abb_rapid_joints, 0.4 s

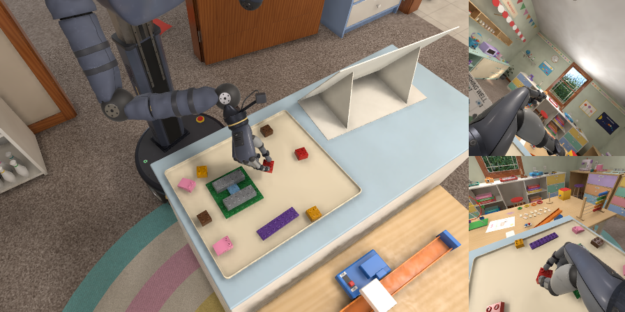R joints 26 12 -45 89 -13 -76 119, 614 -79 876, 48 40 -78, 52 -85 -11, 5, tips 15 34 124, 15 63 125, 7 45 63, -10 43 56, -22 42 51. L joints 9 25 16 141 49 -54 79, 485 212 1284, 52 -86 -1, -84 -51 -18, 96, tips 15 12 123, 21 -106 124, 4 -106 125, -13 -107 122, -28 -104 102. Torso joints 782. Camera 906 -481 1662, -40 38 -84, 72 70 -3
T_ROB_R: MoveAbsJ [26.4,12.3,-44.7,89.1,-12.7,-75.6,119.0], vmax, fine, tool0;
T_ROB_R: g_MoveTo 4.9;
T_ROB_R: Set_thumb [15.3,34.2,124.5];
T_ROB_R: Set_index [15.2,63.4,125.5];
T_ROB_R: Set_middle [6.8,44.9,63.1];
T_ROB_R: Set_ring [-10.1,43.2,55.8];
T_ROB_R: Set_little [-21.9,42.0,50.9];
T_ROB_L: MoveAbsJ [8.9,25.3,16.4,141.0,48.8,-53.9,79.5], vmax, fine, tool0;
T_ROB_L: g_MoveTo 96.0;
T_ROB_L: Set_thumb [15.0,12.0,123.1];
T_ROB_L: Set_index [21.1,-105.6,124.2];
T_ROB_L: Set_middle [4.0,-106.2,125.3];
T_ROB_L: Set_ring [-12.6,-106.9,121.5];
T_ROB_L: Set_little [-28.1,-104.4,102.2];
Set_torso [781.6];

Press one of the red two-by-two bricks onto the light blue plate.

T_ROB_R: MoveAbsJ [26.1,8.1,-41.6,88.3,-18.6,-89.0,128.3], vmax, fine, tool0;
T_ROB_R: g_MoveTo 0.0;
T_ROB_R: Set_thumb [16.3,49.7,119.4];
T_ROB_R: Set_index [17.6,48.1,120.3];
T_ROB_R: Set_middle [6.8,44.9,63.0];
T_ROB_R: Set_ring [-10.2,43.5,55.6];
T_ROB_R: Set_little [-21.5,41.9,50.9];
T_ROB_L: MoveAbsJ [8.8,25.3,16.4,141.0,48.8,-53.9,79.4], vmax, fine, tool0;
